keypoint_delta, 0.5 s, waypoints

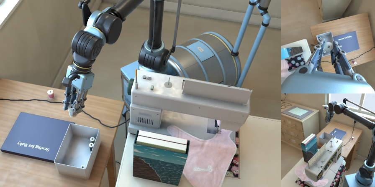R -218 934 671, -26 91 -33, -77 1 64, 27. Camera 1301, 2 78 62, 100 -3 0

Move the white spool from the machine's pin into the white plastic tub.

R466704483488500508508500493
